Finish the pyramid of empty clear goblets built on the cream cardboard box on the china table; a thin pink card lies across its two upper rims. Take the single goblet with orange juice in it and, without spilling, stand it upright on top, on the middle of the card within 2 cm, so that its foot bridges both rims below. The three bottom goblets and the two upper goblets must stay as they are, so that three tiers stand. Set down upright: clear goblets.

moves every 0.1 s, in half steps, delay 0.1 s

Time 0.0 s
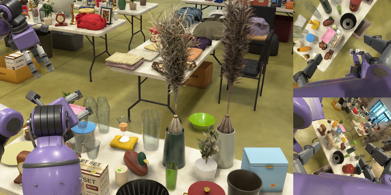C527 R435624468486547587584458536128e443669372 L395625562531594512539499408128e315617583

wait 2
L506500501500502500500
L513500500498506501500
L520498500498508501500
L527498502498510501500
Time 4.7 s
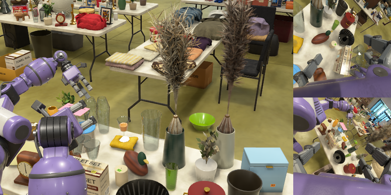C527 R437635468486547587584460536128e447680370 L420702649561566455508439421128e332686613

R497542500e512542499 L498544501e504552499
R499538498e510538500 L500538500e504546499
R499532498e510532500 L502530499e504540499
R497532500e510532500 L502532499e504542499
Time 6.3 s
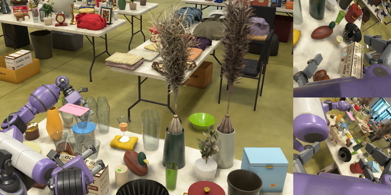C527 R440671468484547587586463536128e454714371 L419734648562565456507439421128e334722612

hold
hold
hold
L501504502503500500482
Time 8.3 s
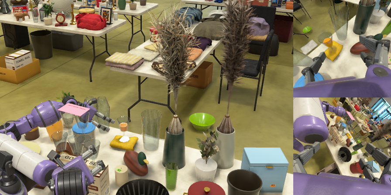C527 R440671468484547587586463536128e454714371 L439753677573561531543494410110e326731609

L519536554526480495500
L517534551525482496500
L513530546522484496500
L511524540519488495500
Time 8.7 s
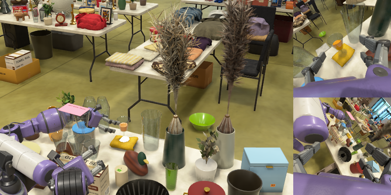C527 R440671468484547587586463536128e454714371 L443761688569550552555509417110e329733610

L507522532516490498500
L505518526512490499500
L505514519509492498500
L503510513
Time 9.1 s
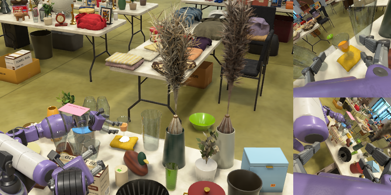C527 R440671468484547587586463536128e454714371 L445765694566543562562517423110e333740610

L502506509503498500500
L501502504
L500502500502498499500
hold
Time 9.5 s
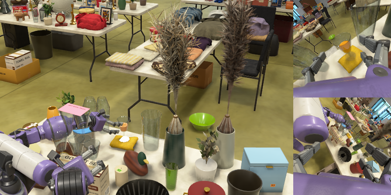C527 R440671468484547587586463536128e454714371 L445766696565541564563518424110e335743610

L500500500500500500500
hold
hold
L504504502
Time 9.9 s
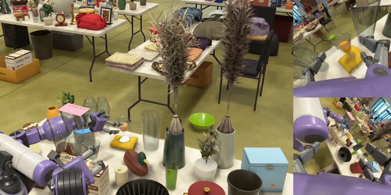C527 R440671468484547587586463536128e454714371 L445766696565541564563518425110e335744609

L509512505
L518522514
L525530519
L528532523
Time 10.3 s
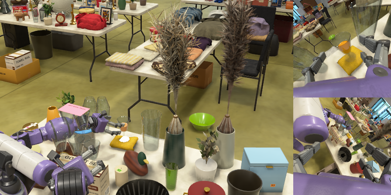C527 R440671468484547587586463536128e454714371 L449771699565541564563518424110e340745610

L531532527
L530526525
L523522523
L519516518
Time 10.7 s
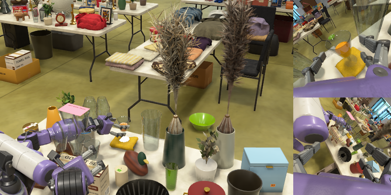C527 R440671468484547587586463536128e454714371 L455776704565541564563518424110e347746612

L515510516500500500490e526490505
L510506510
L506502505
L501504504
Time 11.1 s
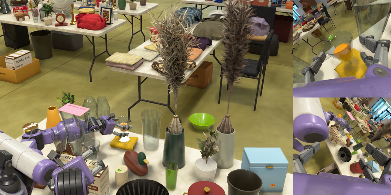C527 R440671468484547587586463536128e453714370 L458778707565541564563518424110e353745613

L501500502
hold
L499500498500500500460
L500500500500500500460
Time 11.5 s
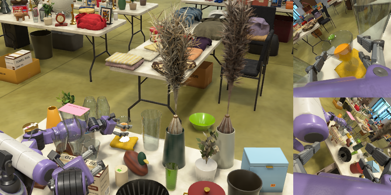C527 R440671468484547587586463536128e453714370 L458778707565541564563518425098e354745613

L500500500500500500460
L500500500500500500472
hold
hold
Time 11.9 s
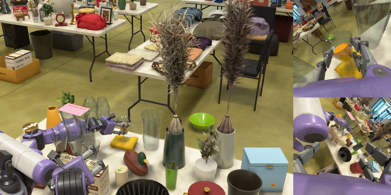C527 R440671468484547587586463536128e453714370 L458779707565541564563518425062e354745613

hold
hold
hold
hold
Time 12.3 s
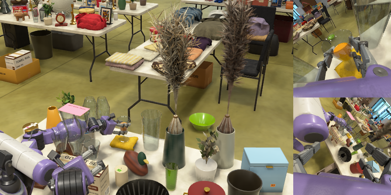C527 R440671468484547587586463536128e453714370 L458779707565541564563518425059e354745613

R500500500
hold
L502496499
hold
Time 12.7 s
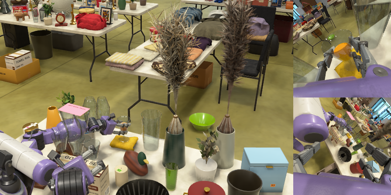C527 R440671468484547587586463536128e453714370 L458779707565541564563518425059e354745613

hold
hold
L499492498
L499484498
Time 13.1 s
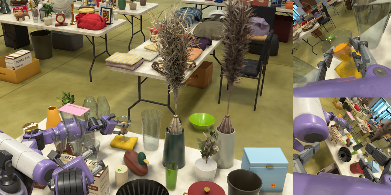C527 R440671468484547587586463536128e453714370 L458778707565541564563518425059e354745613

L495474496
L491464495
L486454488
L481444482
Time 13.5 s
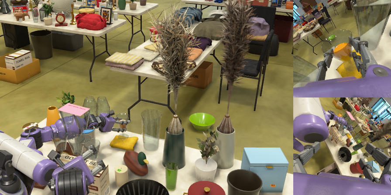C527 R440671468484547587586463536128e453714370 L457772706565541564563518424059e352742613

L474436477500504500500
L468430472499506498500
L463422465499508498500
L459416464502510499500
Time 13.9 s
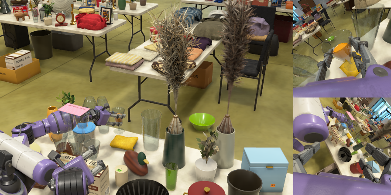C527 R440671468484547587586463536128e453714370 L450758700567541562561517422059e342735613

L459412461502512499500
L460412458500512500500
L458414456500514500500
L458414456502516499500
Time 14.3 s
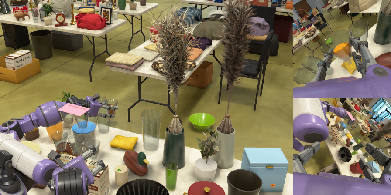C527 R440671468484547587586463536128e453714370 L441739691572541556553518417059e329729610

L460414455502516499500
L460414452500516500500
L463414450499518498500
L465414451499518498500
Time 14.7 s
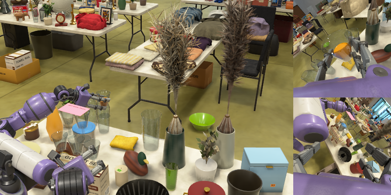C527 R440671468484547587586463536128e453714370 L432720680578541546543518411059e321726607

L466414450502520499500
L468414449502522499500
L469412448499522498500
L473412445499522498500
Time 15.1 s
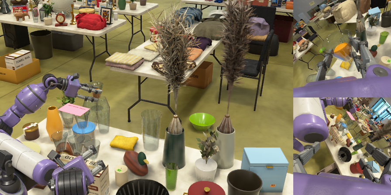C527 R440671468484547587586463536128e453714370 L425701669585541534529518406059e318724606

L476414443500524500500
L477414442500524500500
L480414442500526497500
L485414438500528497500
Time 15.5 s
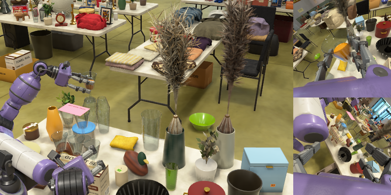C527 R440671468484547587586463536128e453714370 L419680654590541515509518402059e321717607

L490416435500530500500
L493420432500530500500
L497424428499532498500
L501430423499532498500
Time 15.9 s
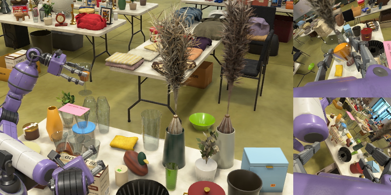C527 R440671468484547587586463536128e453714370 L417664641591541497489518402059e327710609

L506442419499532498500
L506456417499532498500
L502474415499530498500
L496494414502526499500
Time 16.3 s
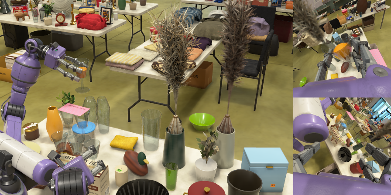C527 R440671468484547587586463536128e453714370 L418653623588541475466517408059e336703612

L491510423500520500500
L485520435497514500500e471524495
L482524448499508498500e464528493
L478526459500504500500e476528496
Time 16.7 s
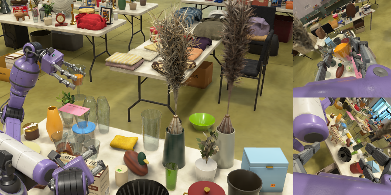C527 R440671468484547587586463536128e453714370 L416656607584541464454518413059e334706611

L480520468e482526496
L484516477e485518497
L489512486500502500500e484512495
L493508491e493508498
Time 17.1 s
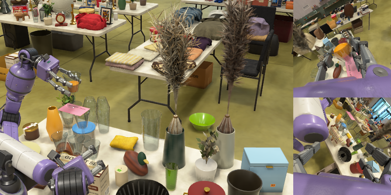C527 R440671468484547587586463536128e453714370 L412660600584541463453518413059e328712610

Le500504500
hold
hold
hold
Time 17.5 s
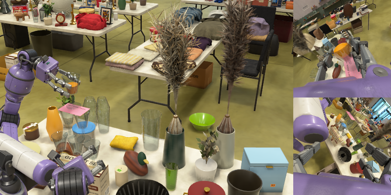C527 R440671468484547587586463536128e454714370 L412661600583541463453518414059e328713610

hold
hold
L498500501
hold
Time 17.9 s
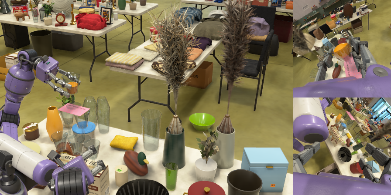C527 R440671468484547587586463536128e454714370 L412661600583541463453518414059e328713610

hold
hold
L499502498
L499506498
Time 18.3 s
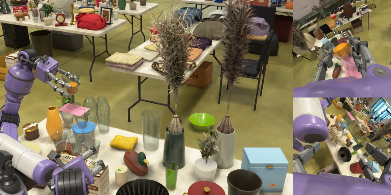C527 R440671468484547587586463536128e454714370 L412661600583541463453518414059e328713610

L499510498
L497510500
L497510500
L500510500
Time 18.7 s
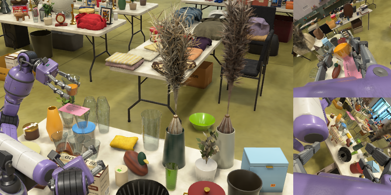C527 R440671468484547587586463536128e454714370 L412663600584541463453518414059e327715610

L500508500
L500506500
L500506500
L500508500
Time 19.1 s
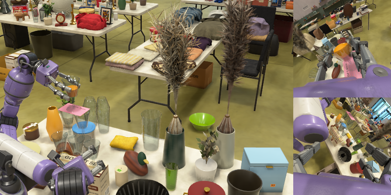C527 R440671468484547587586463536128e454714370 L411665600584540463453518414059e326716609

L500498500
hold
hold
L500500500
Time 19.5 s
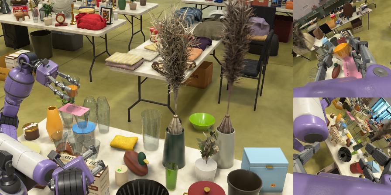C527 R440671468484547587586463536128e454714370 L412665600583541463453518414059e326716609

hold
hold
L500500500500500500540
L500500500500500500540
